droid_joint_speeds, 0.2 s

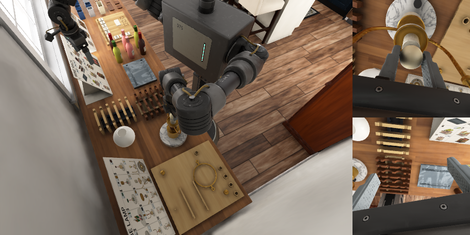R joints 140 40 -129 108 -76 33 149, 483 -344 465, 0 0 -100, 0 -100 0, 110. L joints 101 7 -110 134 -69 -4 -161, 340 89 244, 0 0 -100, 26 97 0, 34. Torso joints 866. Base. Camera 678 430 1079, -36 -33 -87, -69 72 0

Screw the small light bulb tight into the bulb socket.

[0.00, 0.00, 0.00, 0.00, 0.00, 0.00, 0.00, 0.00, 0.00, 0.00, 0.00, 0.00, 0.00, 0.00, -0.01, 0.55, 0.000, 0.000, 0.000, 0.00]
